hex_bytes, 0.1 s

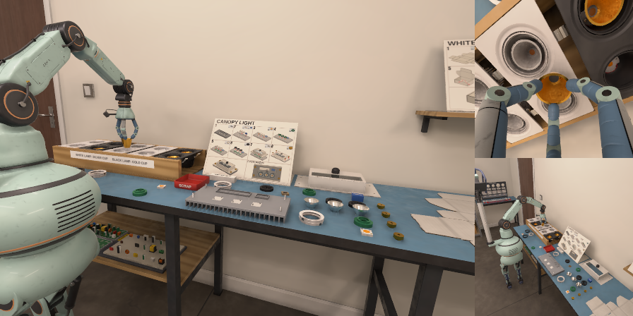R -574 193 1289, 0 100 -1, -18 1 98, 40, tips 0 -27 146, 25 14 146, -24 14 147. Base. Camera 1150, 1 22 98, 100 -3 0

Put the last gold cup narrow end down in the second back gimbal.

800800800800800800D2F800800800800800800800800800800800800
